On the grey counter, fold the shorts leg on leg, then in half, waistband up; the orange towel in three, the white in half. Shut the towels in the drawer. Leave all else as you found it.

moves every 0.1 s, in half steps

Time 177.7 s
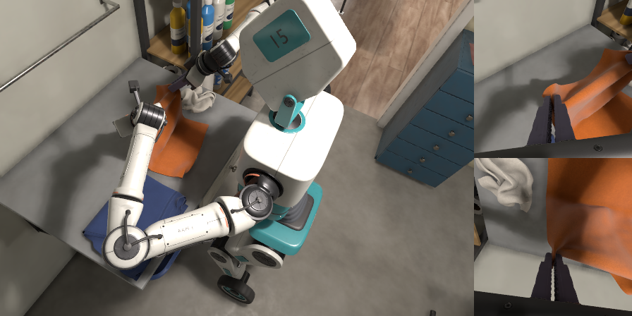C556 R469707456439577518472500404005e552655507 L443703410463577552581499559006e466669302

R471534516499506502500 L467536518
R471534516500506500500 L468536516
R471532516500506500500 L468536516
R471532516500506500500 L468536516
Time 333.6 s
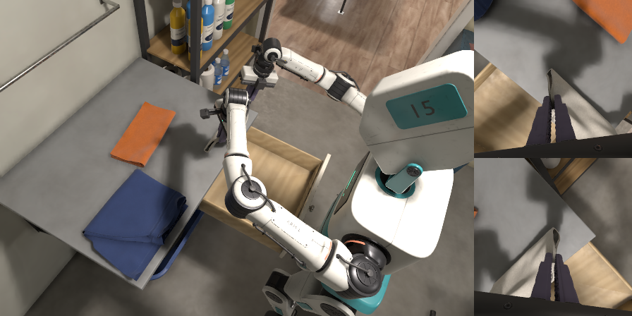C556 R539730464480598496596520519006e621694464 L517731422491598519459479589007e529668334

R526488465e530484517 L526490465
R529490461e530482517 L530490463
R530494463 L531494461
R529496464 L530498463
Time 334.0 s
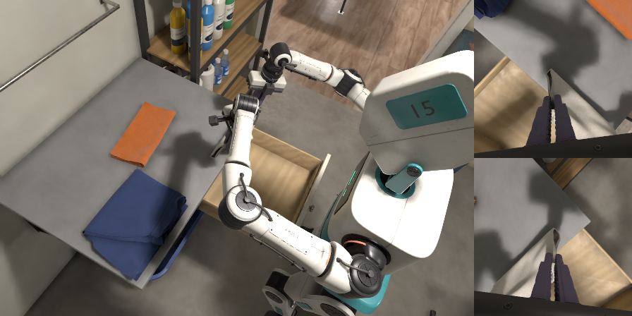C556 R545728456480598497596520519006e627692468 L524729414491598519459478589007e525666326

R527502463e521500508 L526504465
R527512463e523494509 L526510465
R528522466e526502509 L526522465
R527528467 L527530467
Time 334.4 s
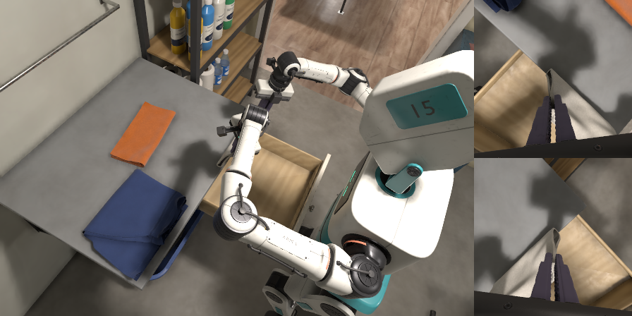C556 R551731448480598497596520519006e632692470 L530731406490598519459478589007e522666319

R523536469 L524536471
R519540474 L518538476
R512540484 L513542482
R507542490 L507544490
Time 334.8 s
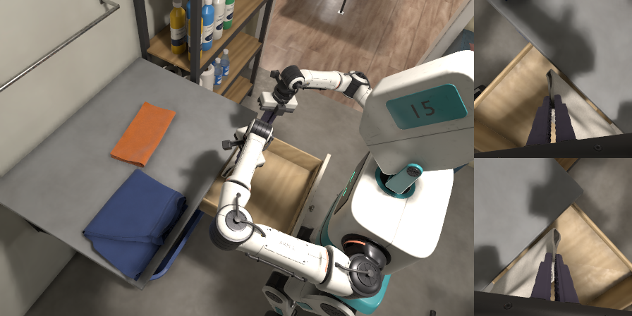C556 R555739443480598496596520519006e636696470 L534740401491598519459479589007e521669315

R506550495 L504548495
R504554498 L504554498
R502556497 L502558497
R501556498 L502556497
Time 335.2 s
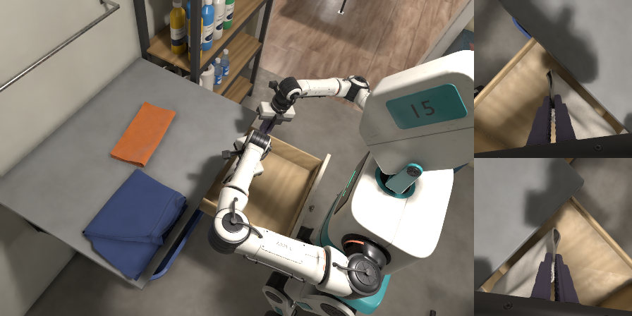C556 R556751442480598496596520519006e638701470 L535751400491598519459479589007e520675316

R501552498 L501552498
R500546500 L502546501e501516506
R499540502 L499540502
R496536502 L494534501
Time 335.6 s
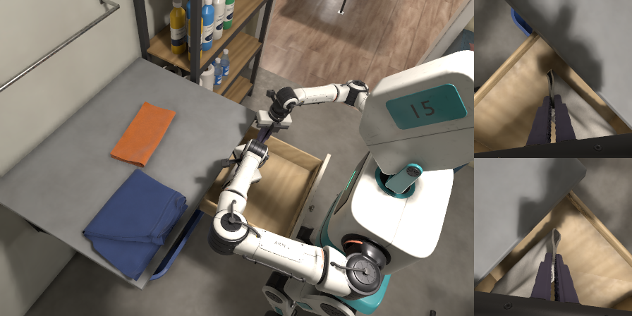C556 R556761442480598496596520519006e640705469 L535762400491598519459479589007e520679317

R493534502 L493534502
R492530504 L492530504
R491526506 L489524504
R491520506 L491520506
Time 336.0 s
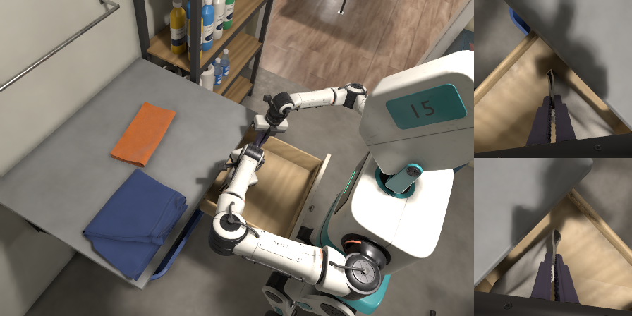C556 R555768443480598496596520519006e639708468 L533769401491598519459479589007e520683318

R492514504 L492514504
R493508502 L495508504
L496504502
hold
